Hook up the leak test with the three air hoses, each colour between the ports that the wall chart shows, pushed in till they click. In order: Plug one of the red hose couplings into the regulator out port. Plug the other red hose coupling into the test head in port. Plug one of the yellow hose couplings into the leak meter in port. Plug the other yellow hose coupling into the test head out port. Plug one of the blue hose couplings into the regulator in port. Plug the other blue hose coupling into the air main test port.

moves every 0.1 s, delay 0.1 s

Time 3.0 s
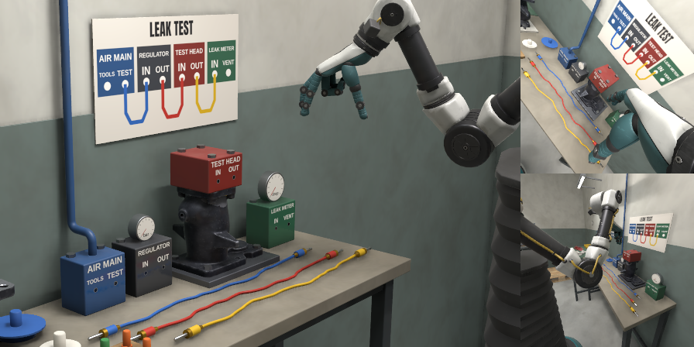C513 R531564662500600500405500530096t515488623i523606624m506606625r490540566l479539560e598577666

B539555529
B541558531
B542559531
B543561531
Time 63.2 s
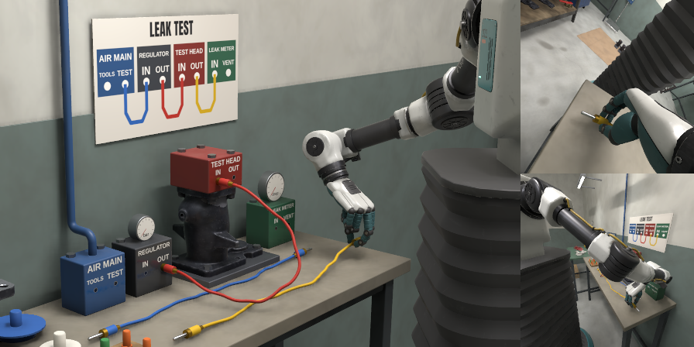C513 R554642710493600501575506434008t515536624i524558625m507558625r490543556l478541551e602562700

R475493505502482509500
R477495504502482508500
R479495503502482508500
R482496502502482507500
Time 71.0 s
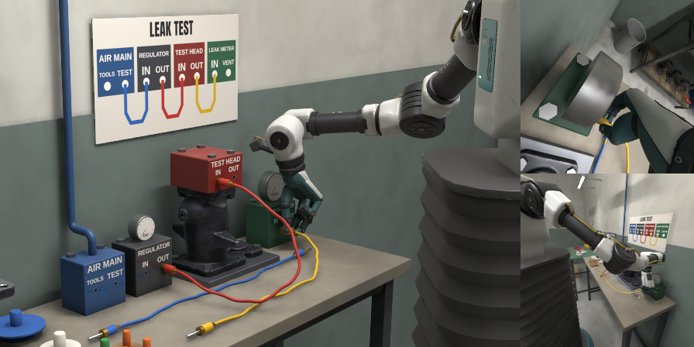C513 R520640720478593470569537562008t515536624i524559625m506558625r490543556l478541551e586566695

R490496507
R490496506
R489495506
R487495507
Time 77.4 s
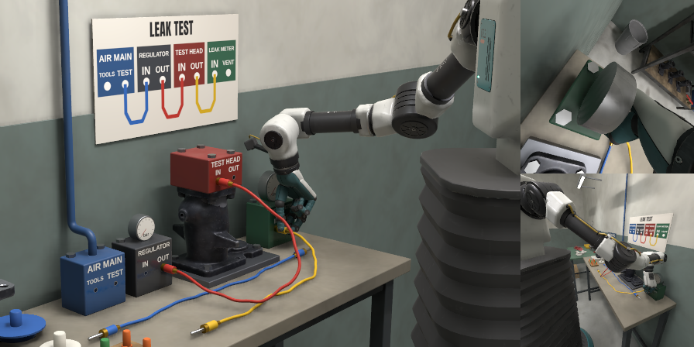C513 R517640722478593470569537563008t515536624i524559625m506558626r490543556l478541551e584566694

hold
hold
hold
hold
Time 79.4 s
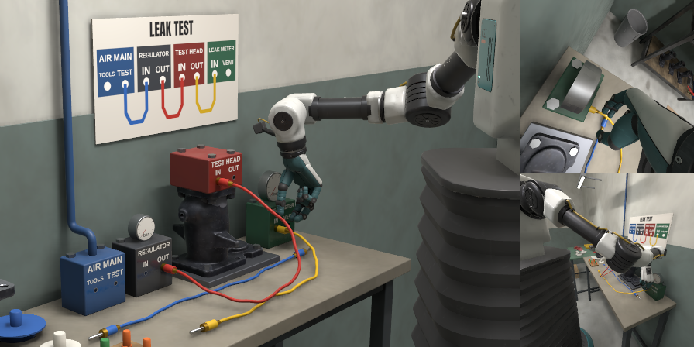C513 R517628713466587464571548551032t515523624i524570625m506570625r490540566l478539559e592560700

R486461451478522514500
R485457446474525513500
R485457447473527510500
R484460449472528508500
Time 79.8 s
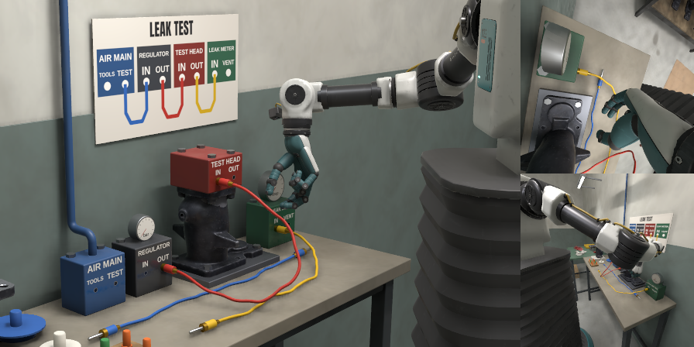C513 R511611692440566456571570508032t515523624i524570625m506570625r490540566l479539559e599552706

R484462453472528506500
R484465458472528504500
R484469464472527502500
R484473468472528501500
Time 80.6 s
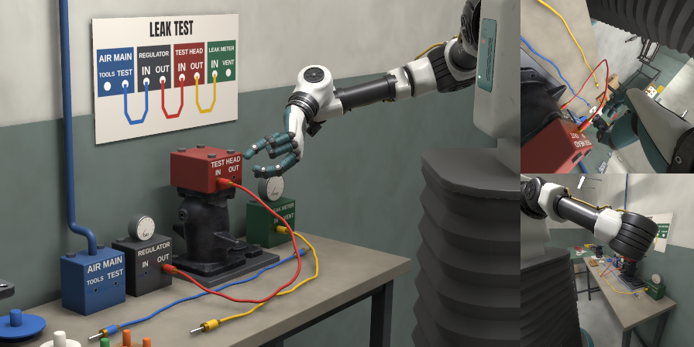C513 R498589667410538480536541416032t515523624i524570625m506570625r490540566l479539559e606545709

R489492488473529497500
R492496491474529497500
R495499495475529496500
R497501497474530496500
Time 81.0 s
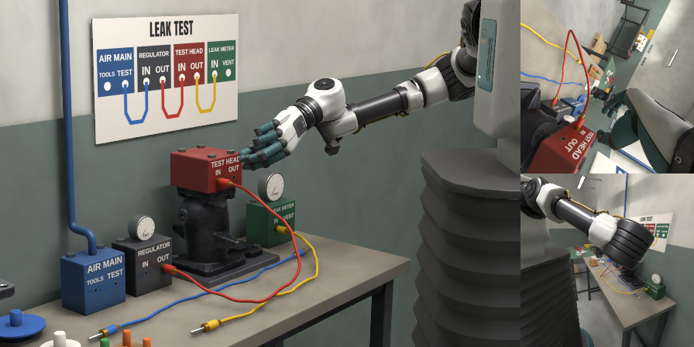C513 R495587665409540503500506400032t515523624i524570625m506570625r490540566l479539559e611550706

R500503500475529496500
R503504501475530496500
R506505504476529496500
R508505506476530496500
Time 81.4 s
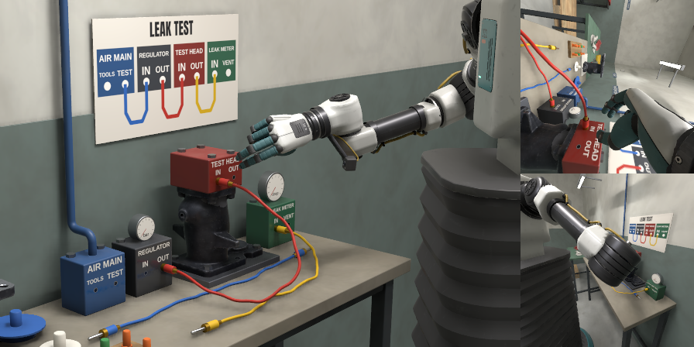C513 R496589667417551523460473412032t515523624i524570625m506570625r490540566l479539559e619560700

R510507508476530496500e520526476
R512506509477530497500
R515507511477531497500
R517507511477531496500
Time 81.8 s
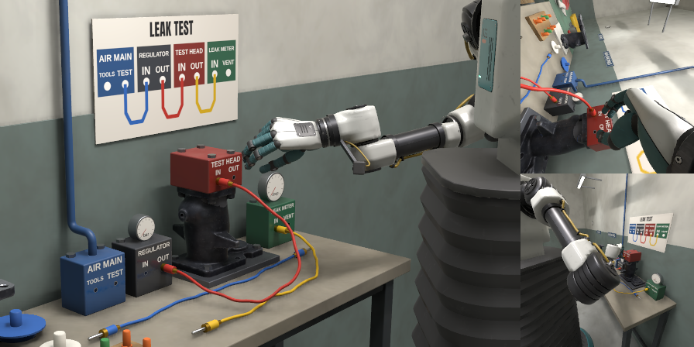C513 R502593672432565535428453449032t515523624i524570625m506570625r490540566l479539559e627569691

R520507512476532496500
R522507511477532497500
R525508511478532497500
R526508511478531496500
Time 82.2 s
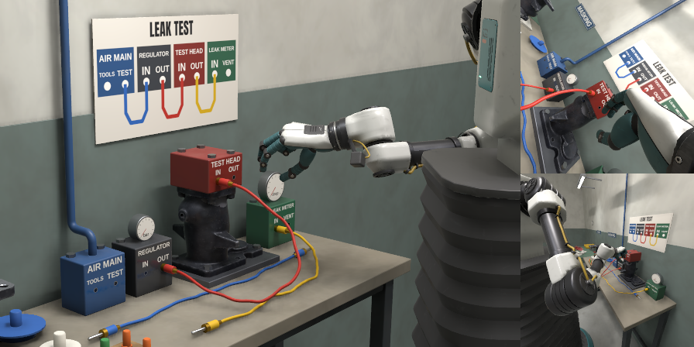C513 R512597677452580536414448500032t515523624i524570625m506570625r490540566l479539559e633579678

R528509510479532496500
R530510509479533495500
R533511508480534495500
R533511506482533494500
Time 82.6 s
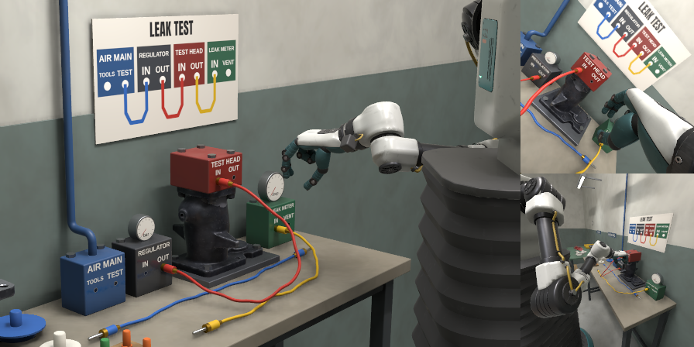C513 R526602681472592527423461551032t515523624i524570625m506570625r490540566l479539559e635585668

R530510504486530494500
R525508502489525495500
R518505501493518496500
R511503500495512497500
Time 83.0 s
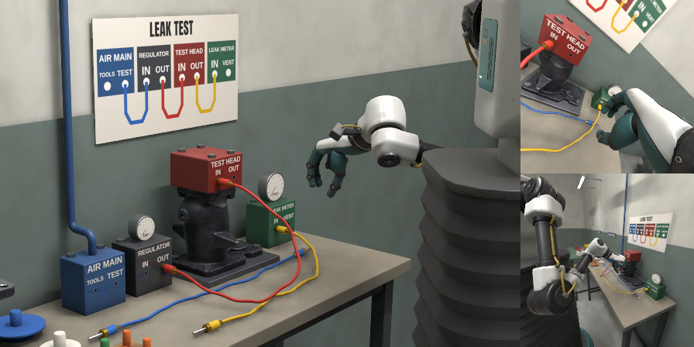C513 R537606682486597518445477580032t515523624i524570625m506570625r490540566l479539559e634589660

R505501500
hold
hold
hold
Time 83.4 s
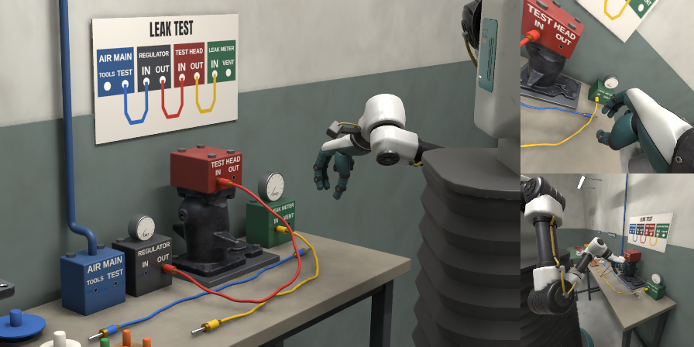C513 R539607682488598517449480583032t515523624i524570625m506570625r490540566l479539559e633589660

hold
hold
R498499498
R497499499
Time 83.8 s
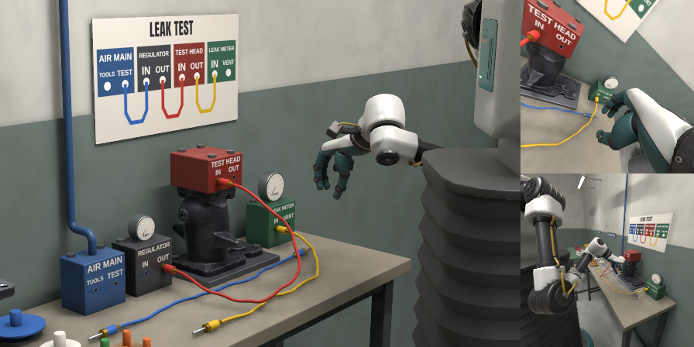C513 R539607682488598517449480583032t515523624i524570625m506570625r490540566l479539559e633589660

hold
hold
hold
R499499498
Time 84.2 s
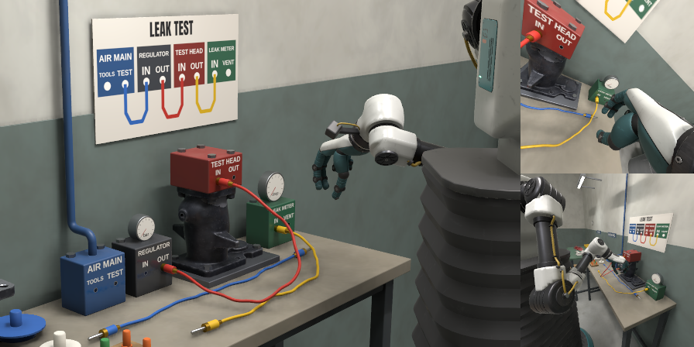C513 R538607682488598517449480583032t515523624i524570625m506570625r490540566l479539559e633589660

B502504500
B505512500
B509522500
B513532500
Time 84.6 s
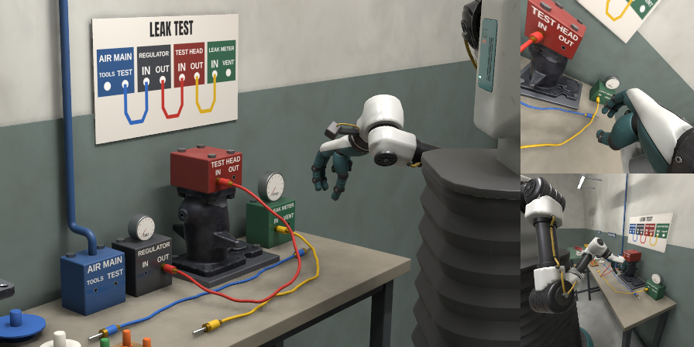C513 R537607679488598516448480583032t515523624i524570625m506570625r490540566l479539559e631590654

B517540500
B521548500
B524555500
B525559500
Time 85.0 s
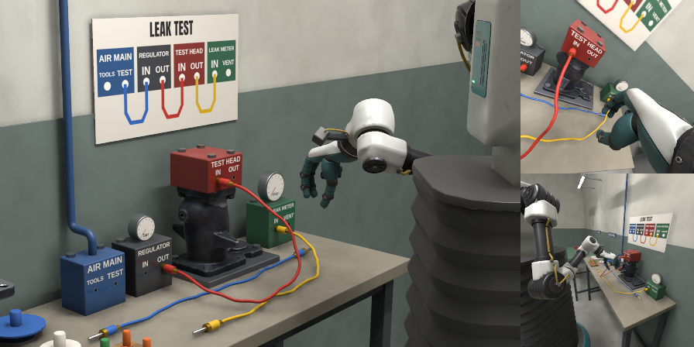C513 R528607658488598517449480583032t515523624i524570625m506570625r490540566l479539559e622590635

B527563500
B528565500
B528566500
B527563500
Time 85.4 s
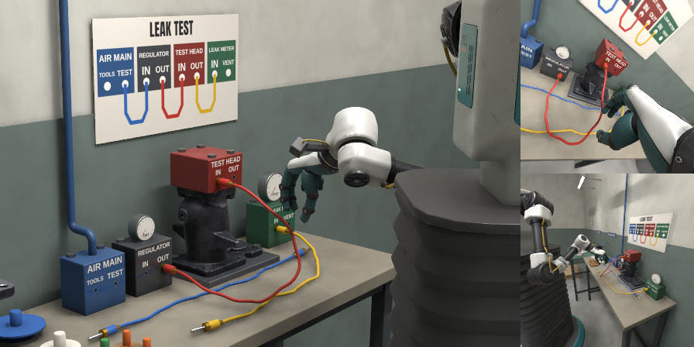C513 R517606631488598517449479583032t515523624i524570625m506570625r490540566l479539559e611590609

B526562500
B525558500
B522552500
B520546499
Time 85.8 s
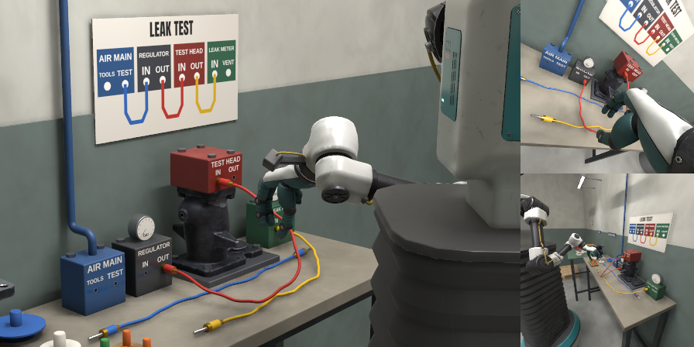C513 R506607607488598517449479583032t515523624i524570625m506570625r490540566l479539559e601589586

B516539499
B513531500
B509521501
B505511500
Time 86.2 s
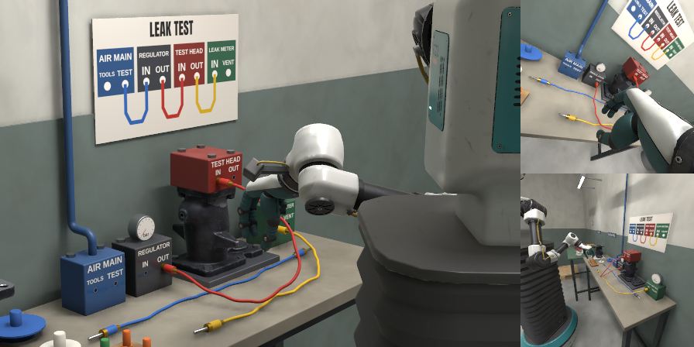C513 R501607593489598517449479583032t515523624i524570625m506570625r490540566l479539559e596589572

hold
hold
hold
hold
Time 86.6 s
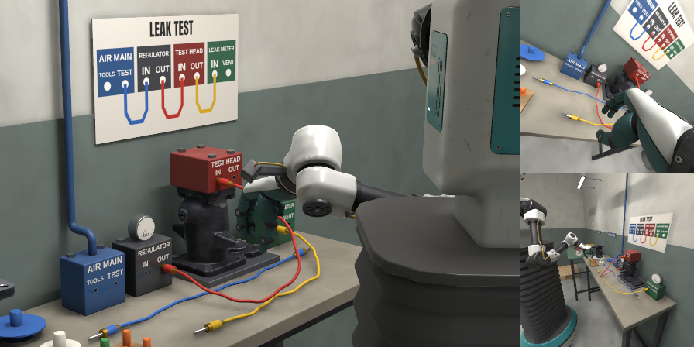C513 R501607594488598517449480583032t515523624i524570625m506570625r490540566l479539559e595589571

hold
hold
hold
hold
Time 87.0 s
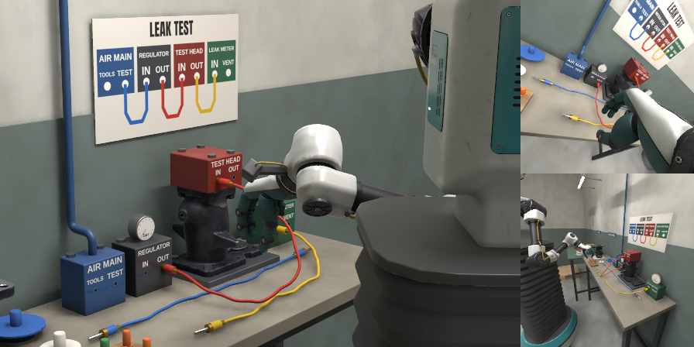C513 R501606593488598517449480583032t515523624i524570625m506570625r490540566l479539559e595590570

hold
R499499499
hold
hold
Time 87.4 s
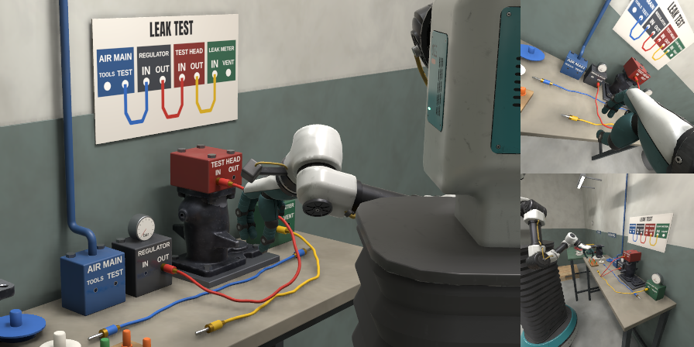C513 R501607593488598517449480583032t515523624i524570625m506570625r490540566l479539559e595590570

hold
hold
hold
hold
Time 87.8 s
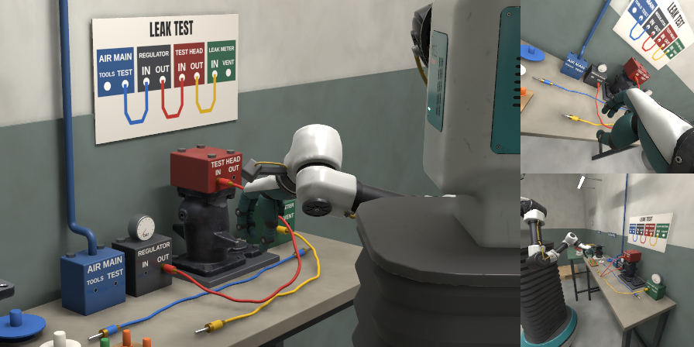C513 R501607593488598517449480583032t515523624i524570625m506570625r490540566l479539559e595590570

hold
hold
hold
hold
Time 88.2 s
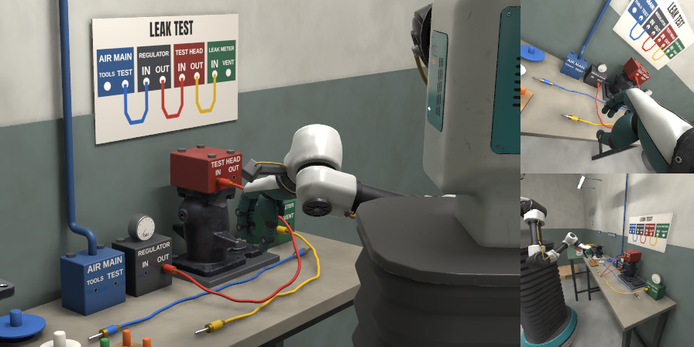C513 R501607593488598517449480583032t515523624i524570625m506570625r490540566l479539559e595590570

hold
hold
hold
hold
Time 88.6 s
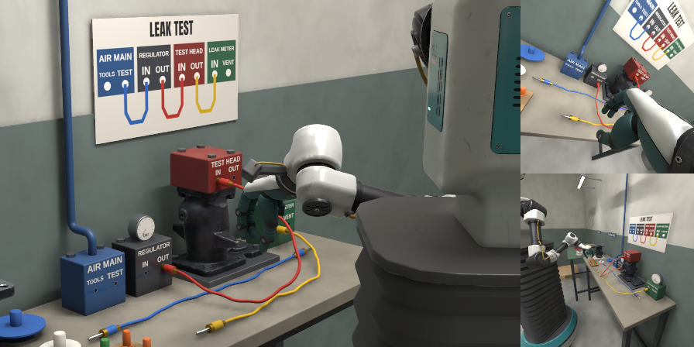C513 R501607593488598517449480583032t515523624i524570625m506570625r490540566l479539559e595590570

hold
hold
R492510502499499498500
R484523507497498497500
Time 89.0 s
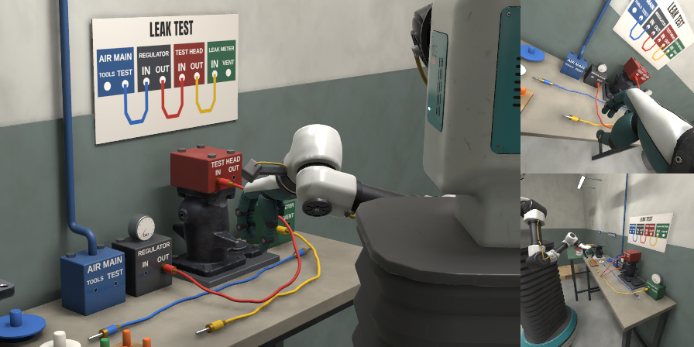C513 R500608593489598516448480583032t515523624i524570625m506570625r490540566l479539559e595590571

R473538514495498495500
R468547519493498494500
R469547522492498494500
R474542521492498495500
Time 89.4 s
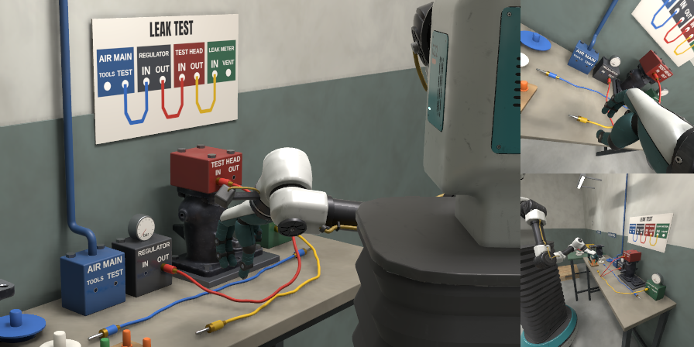C513 R489625600496600507445492583032t515523624i524570625m506570625r490540566l479539559e585590577

R482530516493499497500
R488519511495500498500
R494508505
hold
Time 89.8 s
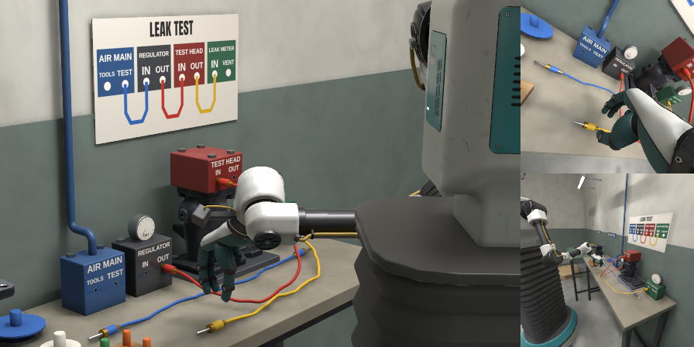C513 R484635605500600500444500583032t515523624i524570625m506570625r490540566l479539559e579589580

hold
hold
R500499499
hold
